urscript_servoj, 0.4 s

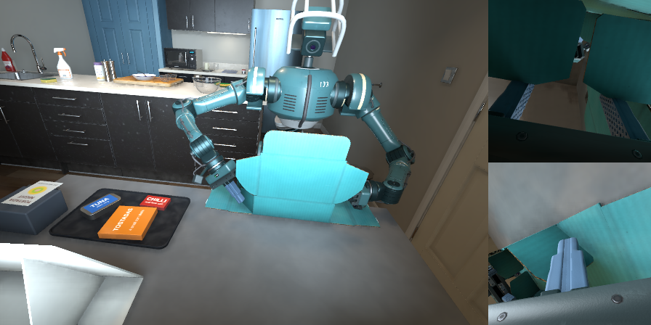R joints 52 63 -64 99 105 -51 40, 489 -219 35, 24 65 -72, -26 -67 -69, 0. L joints 29 39 -43 91 136 -56 89, 444 52 83, 1 -100 -2, 100 1 1, 73. Torso joints 338. Base. Camera 1087 -168 477, -89 -7 -46, -10 99 5
servoj([0.9075, 1.1021, -1.1234, 1.7217, 1.8275, -0.8888, 0.7064]) # right
rq_move(255) # right
servoj([0.5076, 0.6796, -0.7586, 1.5946, 2.3790, -0.9754, 1.5597]) # left
rq_move(86) # left
set_torso([0.338])
set_base([0.000, 0.000, 0.0000])

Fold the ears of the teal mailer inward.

servoj([0.9403, 0.9949, -1.2085, 1.9028, 1.3573, -0.7599, 1.3569]) # right
servoj([0.5007, 0.6737, -0.7650, 1.5767, 2.3672, -0.9756, 1.5439]) # left
rq_move(82) # left
